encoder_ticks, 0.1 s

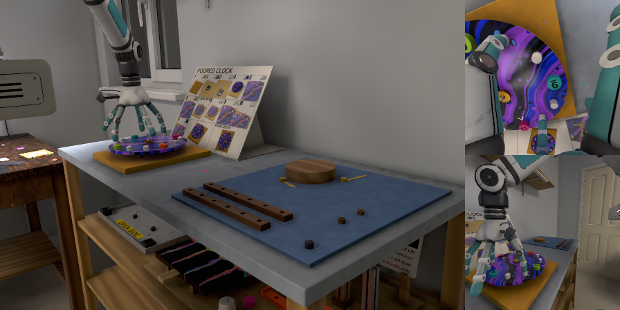R joints -45 60 69 0 51 27, 533 470 73, 0 0 -100, 95 31 0, 156, tips 0 -86 147, 113 -37 129, 51 70 147, -51 70 147, -111 -36 131. Torso joints 803. Base. Camera 19 -708 295, 59 77 -24, 79 -61 -4
1537,2733,2833,2044,2624,2354,156,0,-86,147,113,-37,129,51,70,147,-51,70,147,-111,-36,131,803,0,0,2048

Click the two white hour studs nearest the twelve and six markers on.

1538,2750,2825,2044,2616,2353,138,0,-85,147,113,-37,130,50,69,147,-50,69,147,-112,-37,129,803,0,0,2048
